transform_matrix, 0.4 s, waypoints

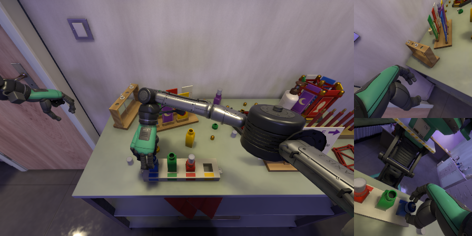R 378 89 902, -1 1 -100, -98 18 1, 36, tips 15 21 124, 23 72 125, 7 72 125, -10 40 66, -21 39 60. L 543 459 967, 1 0 -100, -86 50 -1, 38, tips 15 -20 125, 23 -74 125, 6 -73 125, -10 -40 66, -21 -39 60. Base. Head 0 40. Camera 114 0 1362, 72 0 -70, 0 -100 0
right matrix: -0.178 -0.984 -0.005 0.378 -0.984 0.178 0.006 0.089 -0.005 0.006 -1.000 0.902; gripper: 0.036; thumb: 0.015 0.021 0.124; index: 0.023 0.072 0.125; middle: 0.007 0.072 0.125; ring: -0.010 0.040 0.066; little: -0.021 0.039 0.060
left matrix: -0.504 -0.864 0.011 0.543 -0.864 0.504 -0.001 0.459 -0.005 -0.010 -1.000 0.967; gripper: 0.038; thumb: 0.015 -0.020 0.125; index: 0.023 -0.074 0.125; middle: 0.006 -0.073 0.125; ring: -0.010 -0.040 0.066; little: -0.021 -0.039 0.060
base: 0.000 0.000 0.000
head: 0.000 0.705

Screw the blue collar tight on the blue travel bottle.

right matrix: -0.178 -0.984 -0.005 0.378 -0.984 0.178 -0.003 0.087 0.004 0.005 -1.000 0.901; thumb: 0.015 0.022 0.124; middle: 0.007 0.071 0.125; ring: -0.010 0.039 0.066
left matrix: -0.505 -0.863 0.011 0.543 -0.863 0.505 0.000 0.459 -0.005 -0.010 -1.000 0.967; thumb: 0.015 -0.021 0.125; middle: 0.006 -0.073 0.126
